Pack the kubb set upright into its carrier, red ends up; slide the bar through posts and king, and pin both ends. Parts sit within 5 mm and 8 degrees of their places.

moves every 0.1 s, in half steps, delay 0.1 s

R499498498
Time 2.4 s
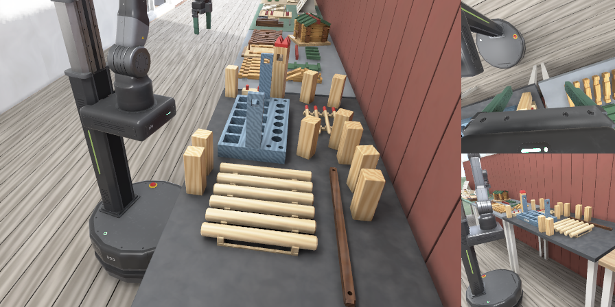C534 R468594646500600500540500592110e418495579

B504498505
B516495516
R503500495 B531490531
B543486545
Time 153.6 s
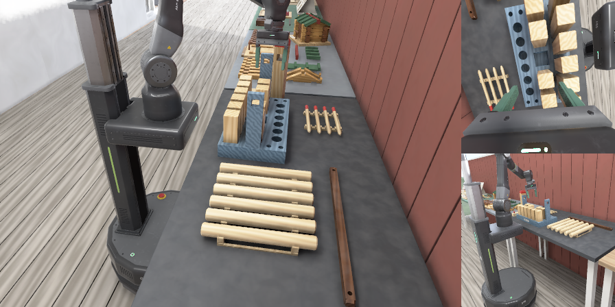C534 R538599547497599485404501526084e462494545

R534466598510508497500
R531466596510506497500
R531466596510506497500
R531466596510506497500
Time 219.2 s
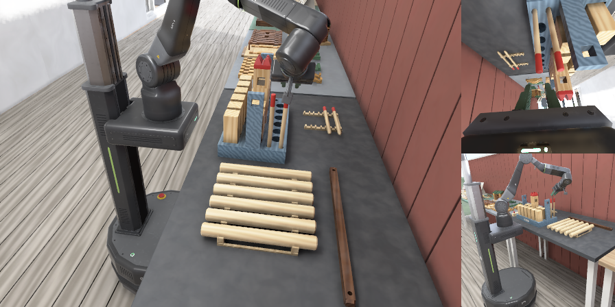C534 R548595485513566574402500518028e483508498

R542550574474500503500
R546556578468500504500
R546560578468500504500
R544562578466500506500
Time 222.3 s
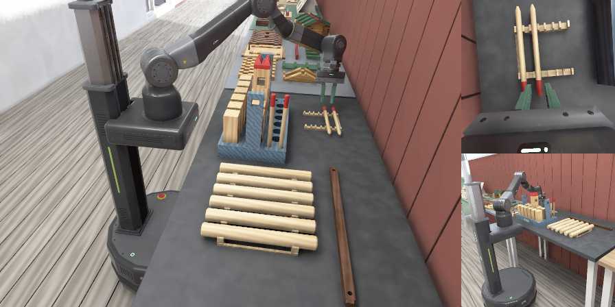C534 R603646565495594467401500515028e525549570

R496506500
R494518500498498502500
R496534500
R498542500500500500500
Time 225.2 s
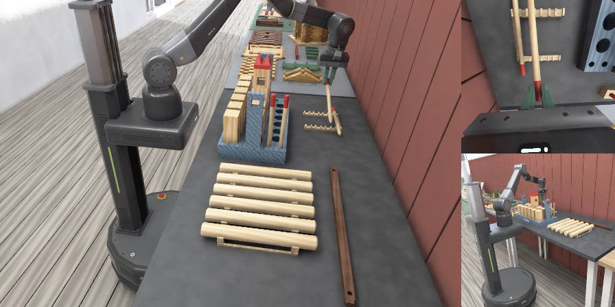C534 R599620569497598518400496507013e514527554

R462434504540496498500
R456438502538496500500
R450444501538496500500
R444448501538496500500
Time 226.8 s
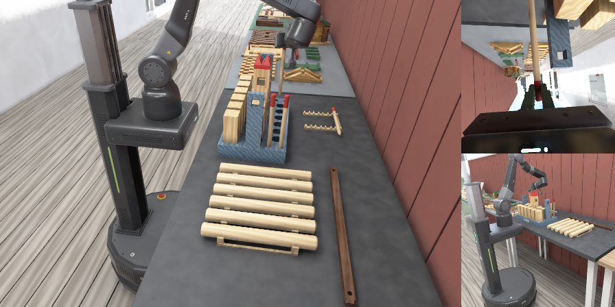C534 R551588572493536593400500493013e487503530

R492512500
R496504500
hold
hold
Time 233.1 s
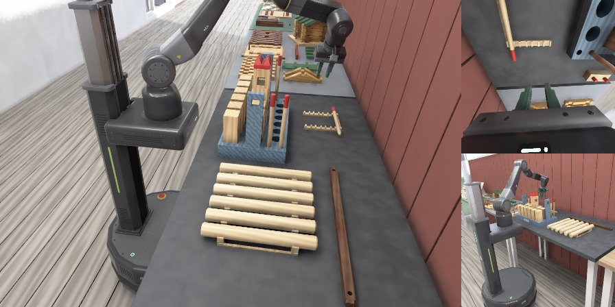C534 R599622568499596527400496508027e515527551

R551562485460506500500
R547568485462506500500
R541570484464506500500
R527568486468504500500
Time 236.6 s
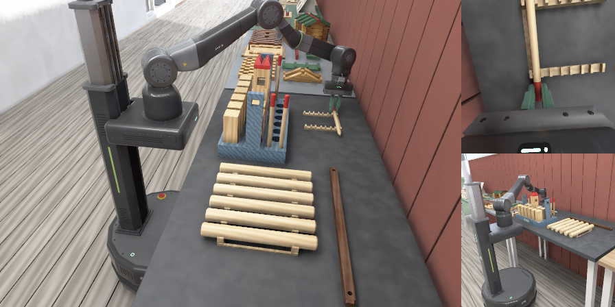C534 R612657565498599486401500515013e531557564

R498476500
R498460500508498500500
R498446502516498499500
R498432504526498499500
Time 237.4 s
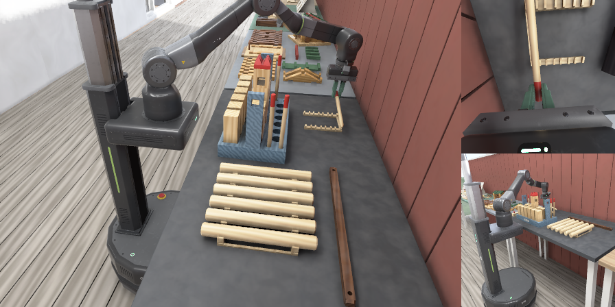C534 R612635567499599513401497512013e525541554

R480424507540496498500
R474428507538494498500
R466432510538494500500
R460438508538496500500
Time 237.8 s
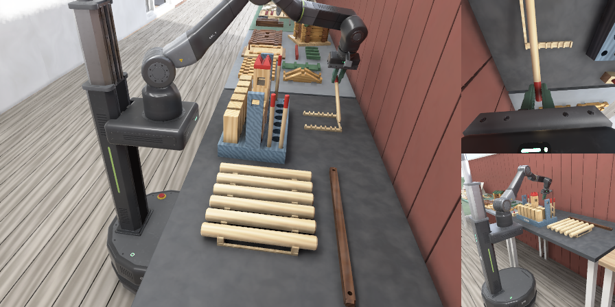C534 R607620569499591541400496507013e520531546

R454440509538496500500
R446448509540496500500
R442454507540496500500
R438460507538494498500
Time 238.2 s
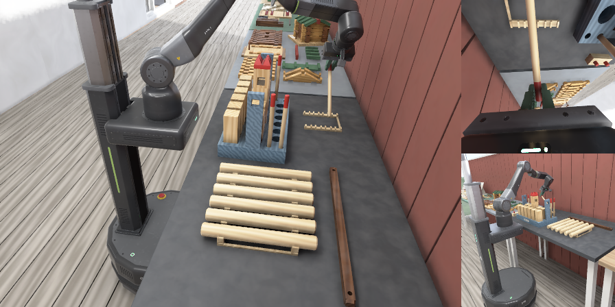C534 R596607571498574568400495503013e512522539

R434462506538494498500
R432462504538494500500
R432460502538496500500
R432458500538496500500
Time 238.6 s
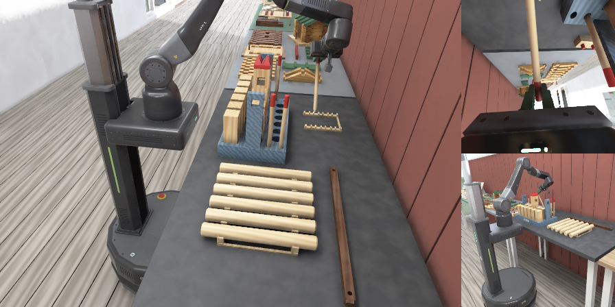C534 R582599572497552585400497498013e506516533

R430458496538494500500
R428458496538494500500
R428462494536494500500
R436472494532494500500
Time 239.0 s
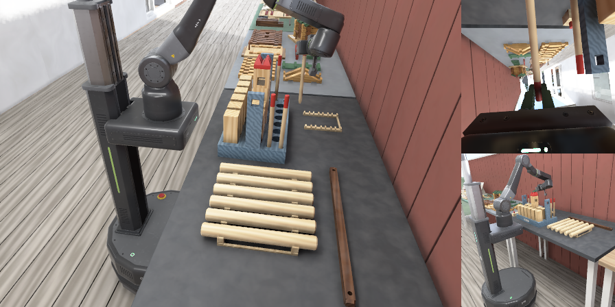C534 R569591572494530595400498495013e500512528

R446486495526496499500
R462500498516498499500
R478508499508498500500
R490510499
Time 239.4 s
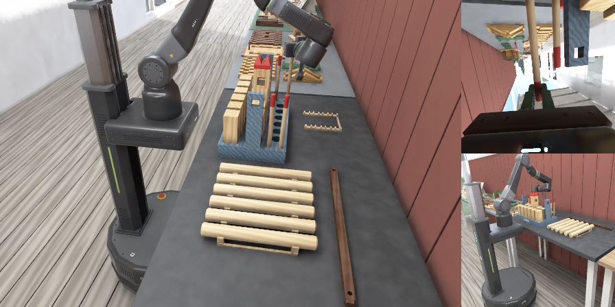C534 R560589571493514599400500493013e500512526

hold
hold
hold
hold
hold
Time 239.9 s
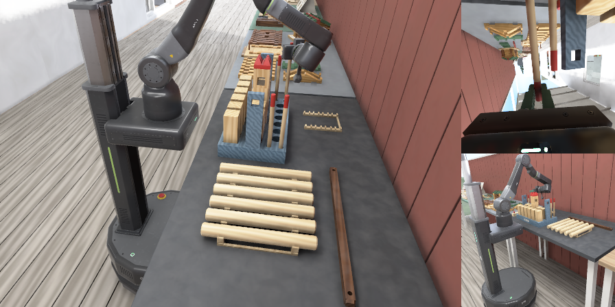C534 R559590571492514599400500492013e500512525

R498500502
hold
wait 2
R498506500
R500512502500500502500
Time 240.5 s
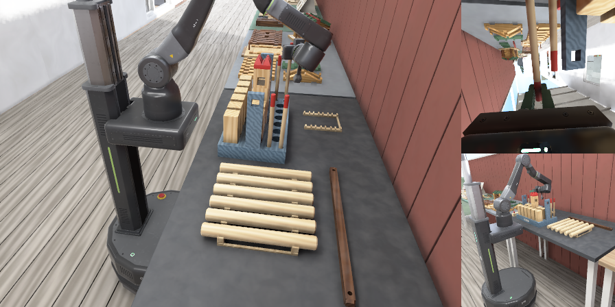C534 R559591571492514599400500492013e501513525

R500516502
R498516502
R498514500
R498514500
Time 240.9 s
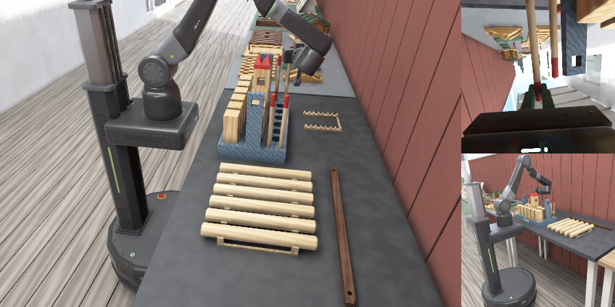C534 R560594571492514599400499492013e503515525

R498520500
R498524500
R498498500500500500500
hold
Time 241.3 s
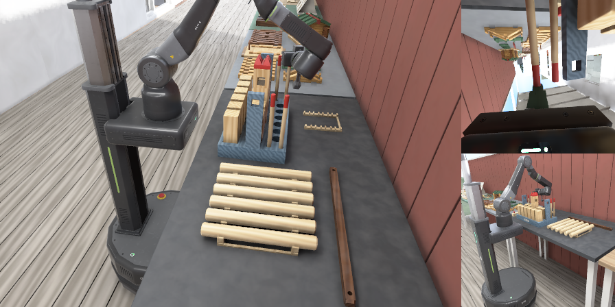C534 R559596571492512599400500492000e505516525

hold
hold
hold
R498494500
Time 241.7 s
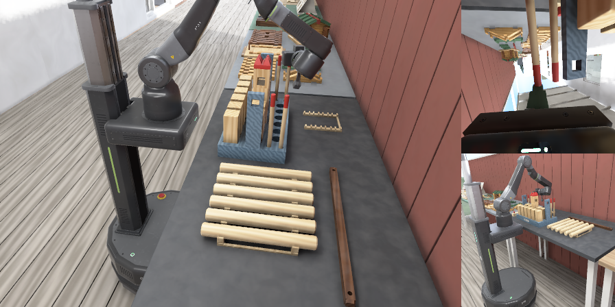C534 R560596571492513599400499492000e504516525

R498486500500500500524
R498480500
R498478500
R498480500
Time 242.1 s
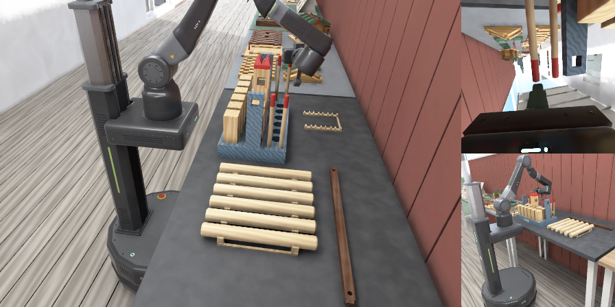C534 R560592571492513599400499492017e502514525

R498484500
R498490500
hold
hold
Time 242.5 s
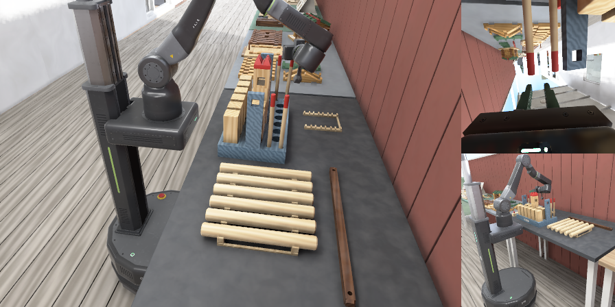C534 R560590571492513599400499492024e501513526

hold
hold
R498498500498500500503
R496498500496498498500
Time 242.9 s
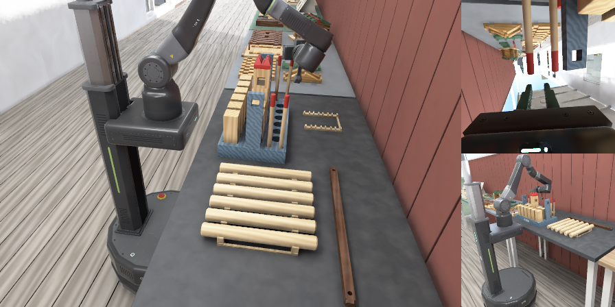C534 R560590571492514599400499492024e501513526

R496498500494496496500
R496498500488494495500
R498498498481492491500
R496498498475488487500
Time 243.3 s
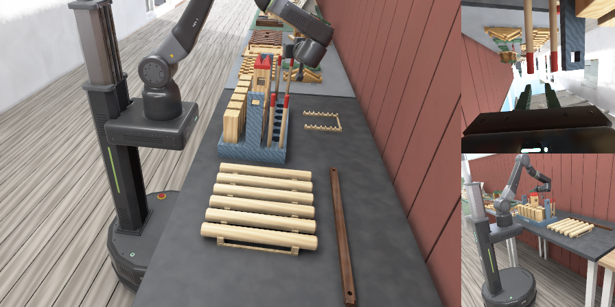C534 R559590571488525596401503486027e499511527

R496500498471484486500
R496500500469482486500
R496500498469484486500
R498500498469484484500
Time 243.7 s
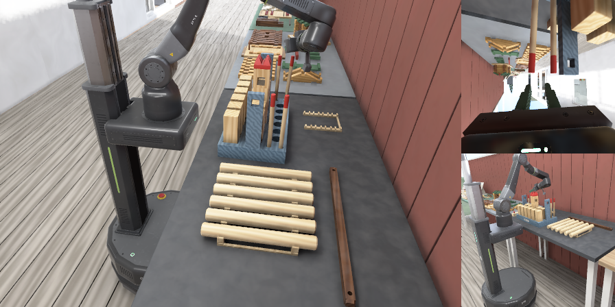C534 R559590571481544587404508474027e495508531

R498500498467484484500
R498500498467482486500
R498502498467482486500
R500504498469484486500
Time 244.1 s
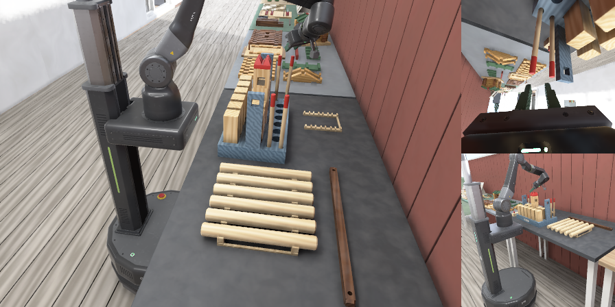C534 R559591570477569569410511458027e491506537

R500502500469484484500
R500504498467484484500
R502502498467484486500
R502502498469484486500
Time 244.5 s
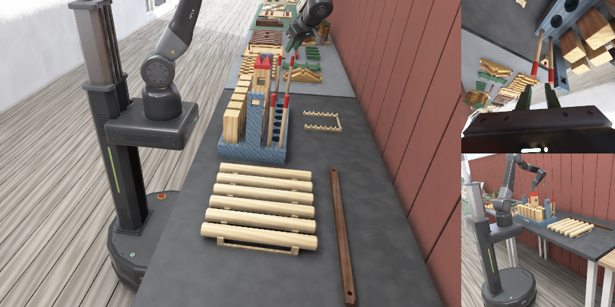C534 R560592570478583551416510447027e487504542

R502504498469482484500
R502502498467482484500
R502500498467484486500
R502500498467484486500
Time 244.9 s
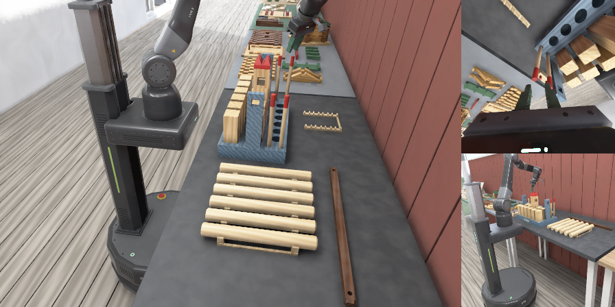C534 R561592570483595527424504435027e484503547

R502500496469484484500
R502498498471484486500
R502498498473486487500
R502498498477488489500
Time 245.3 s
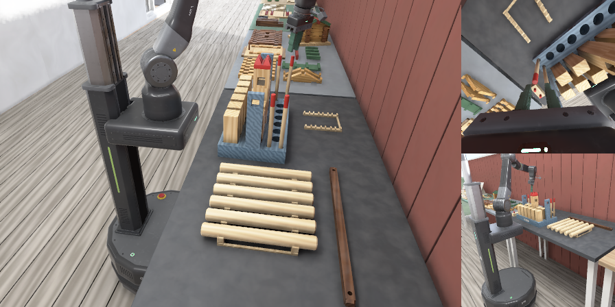C534 R562592570492600502433496426027e481502552

R500498498483492491500
R500500502490496495500
R500502506496498498500
hold
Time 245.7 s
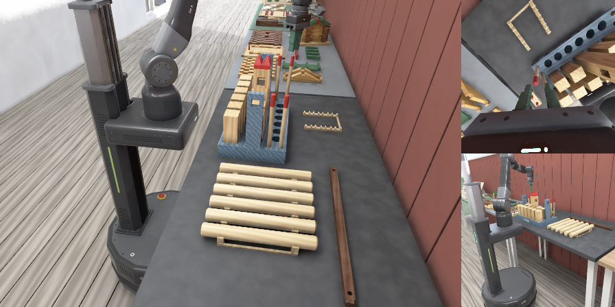C534 R562593570495600495436493424027e480502554

hold
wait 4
R496498498
hold
hold
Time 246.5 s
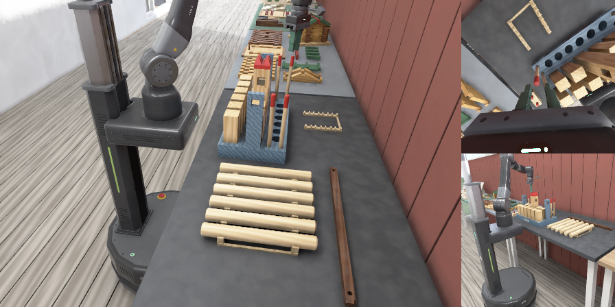C534 R562593570495600495436493424027e480502554

R498498498
hold
R498506498
R498516500
R498532502502500500500
R498540500
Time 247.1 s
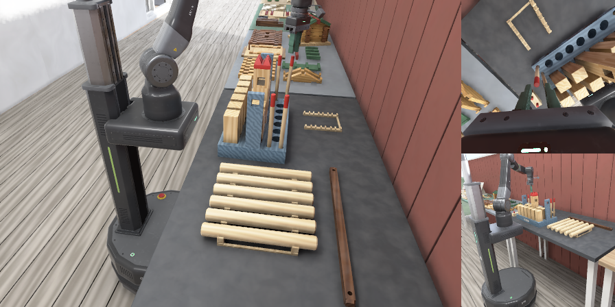C534 R562596571495600496436493424027e482503554

R498534498
R498522498500500500500
hold
R498502498
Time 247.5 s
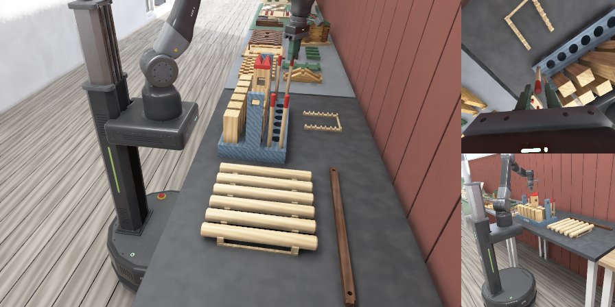C534 R562602571494600496436493424027e484504555

hold
R496498498500500500473
hold
hold
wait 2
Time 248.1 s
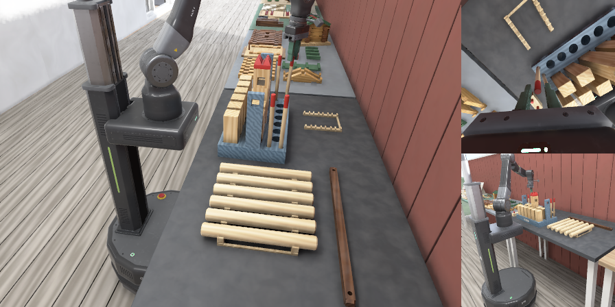C534 R562602571494600496436493424013e484504555

hold
hold
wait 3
R496498498502500498500
R492496498502500496500
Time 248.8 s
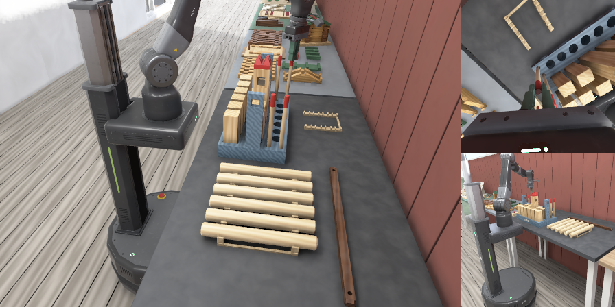C534 R562602571495600496436494424012e483504555

R488494499504500494500
R488494499506500492500
R490498499
R494502498
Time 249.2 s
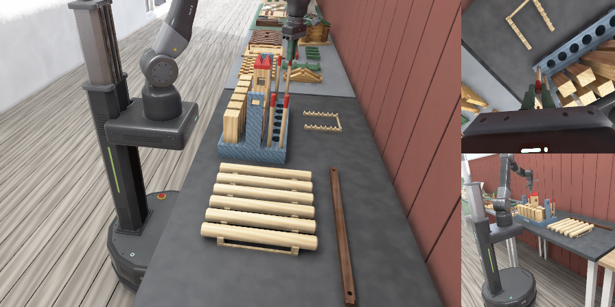C534 R560602570499600498435498424012e480502554

hold
hold
hold
R498498500502500498512
hold
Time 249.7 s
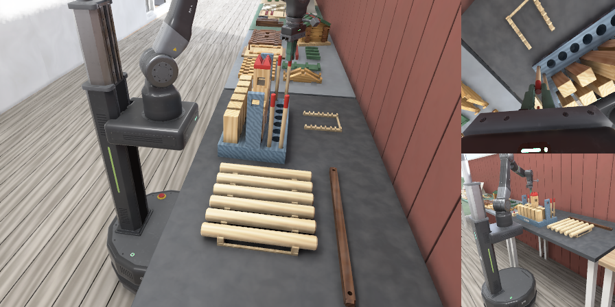C534 R560602570499600498435498424012e480502554

hold
hold
hold
hold
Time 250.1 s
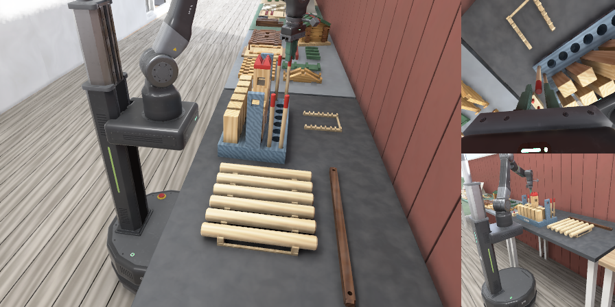C534 R560602571500600499435499424024e479502554

R498494498500500500500
R498486498
R498474498
R496460498
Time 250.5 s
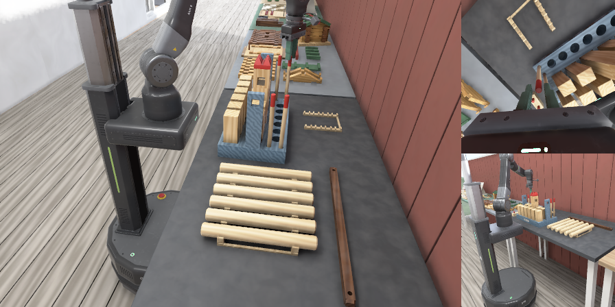C534 R560598571500600499435499424024e478501553

R496458498
R498466498
R498480498
R498492498
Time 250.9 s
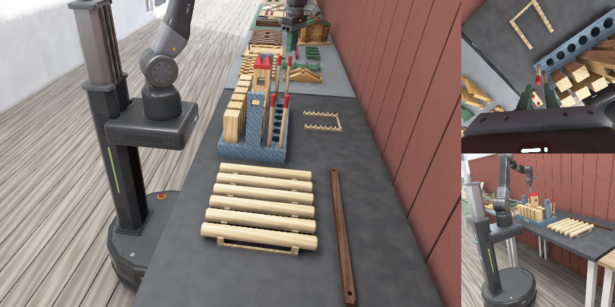C534 R560592570500600499435499424024e476500552

hold
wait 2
R498494498
R498488498
R498486498
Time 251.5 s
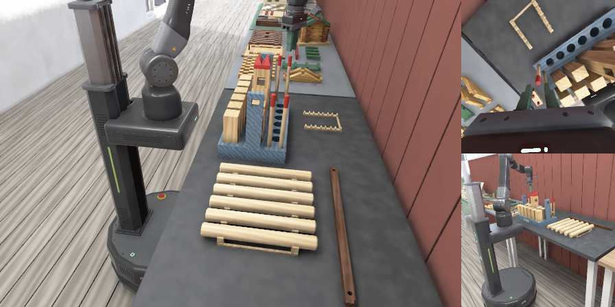C534 R560592570500600499435499424024e476500552

R498488498
R498492498
hold
hold
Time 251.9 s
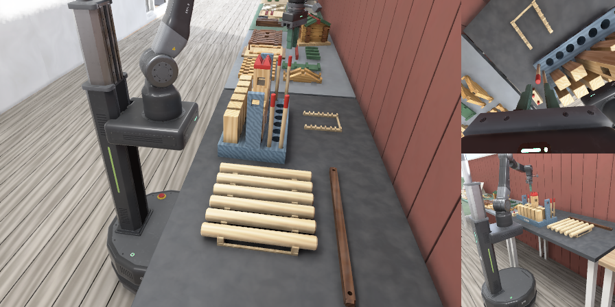C534 R560590570500600499435499424024e475499552

hold
B500497500
B500490500
B500479500
B501467500
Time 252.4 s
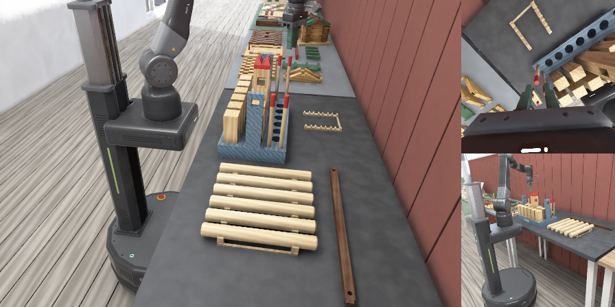C534 R559590565500600498435498424024e475499547

B501457501
B501449501
B500442500
B500437500
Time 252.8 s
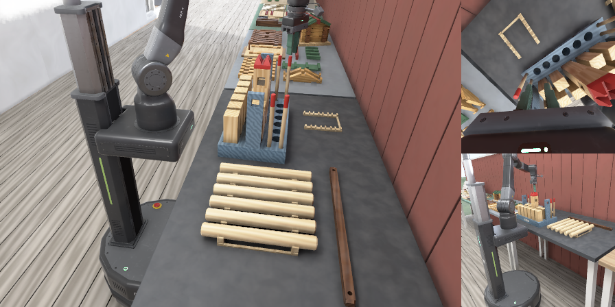C534 R556590542500600499435499424024e471499526

B501434501
B501433501
B501434500
B501437500
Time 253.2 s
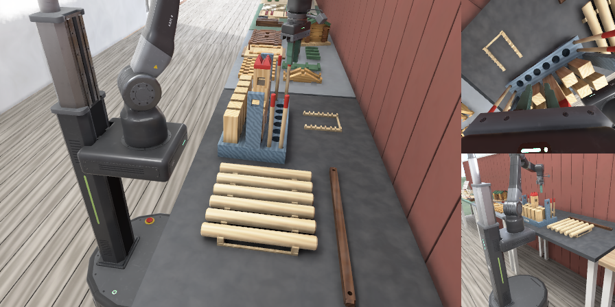C534 R552590517500600499436499424024e467500498

B501441501
B501448501
B500457500
B500466500
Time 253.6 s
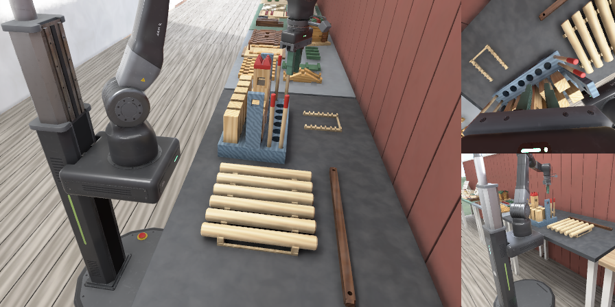C534 R548590493500600499436499423024e464499476

B500477500
B500488500
hold
hold
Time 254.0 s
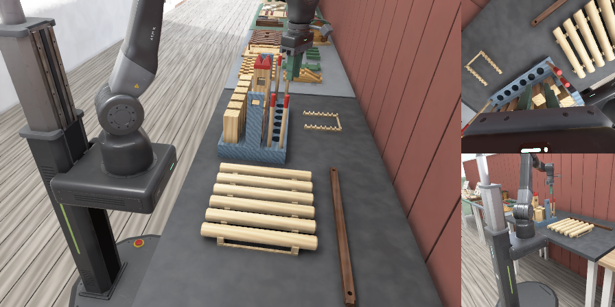C534 R548590488500600499436499423024e463499470

hold
hold
R498498498500500500517
R498494496500504500500
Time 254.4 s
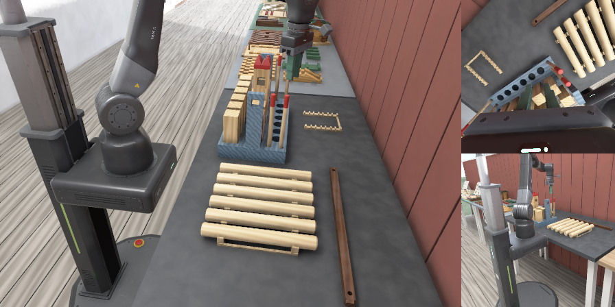C534 R548590489500600499436499423024e463500470

R498492494498508500500
R499492484496514500500
R503494474494520502500
R504498464494526504500
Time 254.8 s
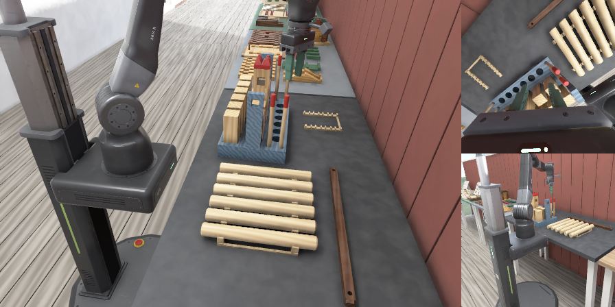C534 R548589486499600496428496430041e464500469

R506504460492532504500
R504506458490536503500
R504508460490536503500
R504510460492536504500
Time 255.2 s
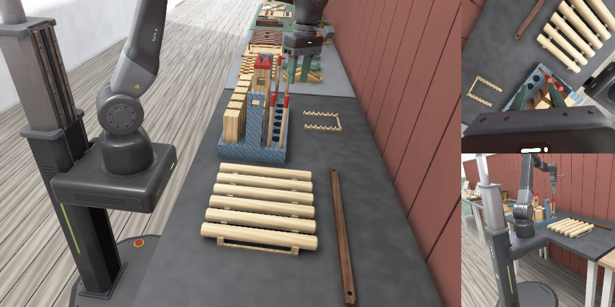C534 R550590476493599490412490454041e467501468

R504512460490536505500
R502514462490536505500
R498514464490536503500
R496516466490536503500
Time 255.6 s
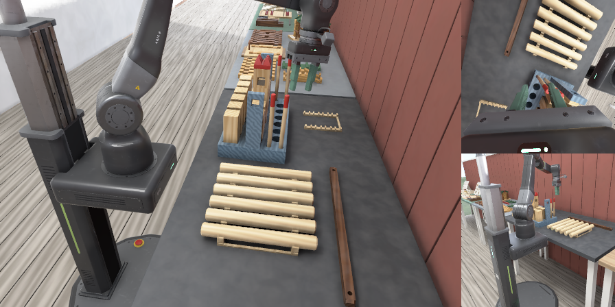C534 R551593469488598486404485477041e472503467

R494516466490536505500
R492518468492536504500
R490518470492536504500
R486518471490536503500
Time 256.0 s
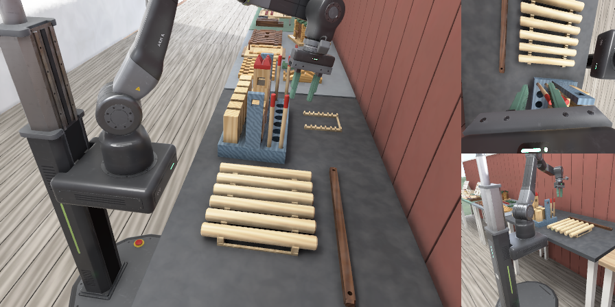C534 R549597463481597485402481505041e476505466

R487520473490536503500
R489522475490536505500
R489524475490536505500
R489522475490536505500
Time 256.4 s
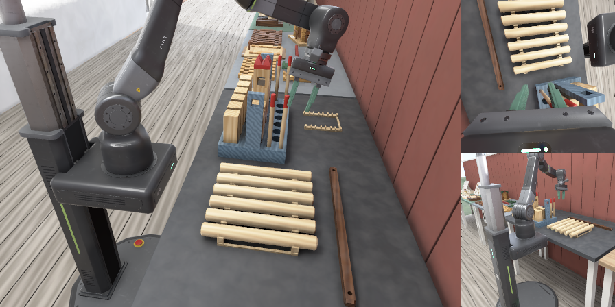C534 R547603456473595484409480536041e479507465

R487522477490536505500
R489524479492536504500
R489526479492536502500
R489526481490534503500
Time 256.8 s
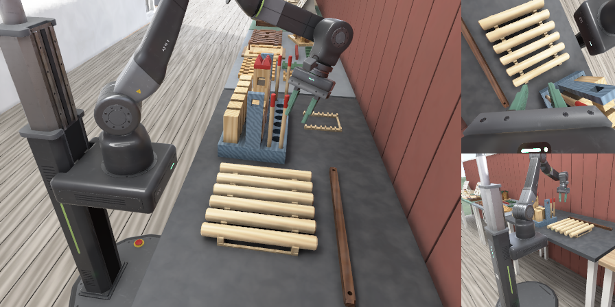C534 R545608452466593486421480558041e484509463

R489528483490534505500
R491528484490536505500
R491530484490536505500
R491532488492536504500
